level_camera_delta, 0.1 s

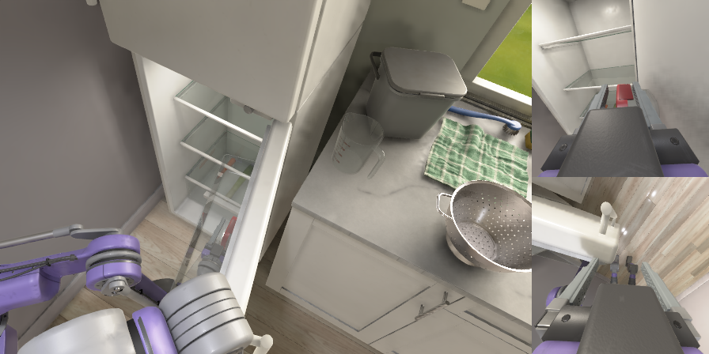R -17 578 73, 0 100 0, 1 0 -100, 80. L -1 1017 523, 34 4 94, 94 7 -34, 45. Camera 1685, 9 81 58, 99 -11 0

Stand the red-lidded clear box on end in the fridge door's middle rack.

L500500500500500500506
